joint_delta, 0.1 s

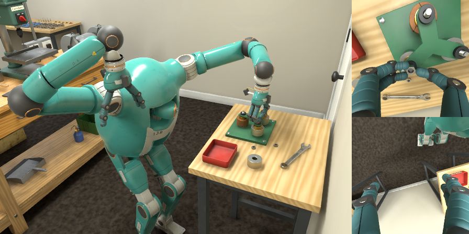R joints 171 103 -96 123 137 -115 -28, 280 -300 1161, 0 0 -100, 0 100 0, 126, tips 0 -75 146, 12 74 147, -12 74 147. L joints 111 82 -77 111 -77 89 139, 471 256 938, -1 1 -100, 10 100 1, 13, tips 0 19 130, 12 -10 131, -12 -12 131. Torso joints 402. Base. Camera 957 -749 1591, -61 62 -50, 73 68 -5

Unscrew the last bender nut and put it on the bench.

R500500500501500501500500 L484499518497497504220508t500504500i500494499m500494500
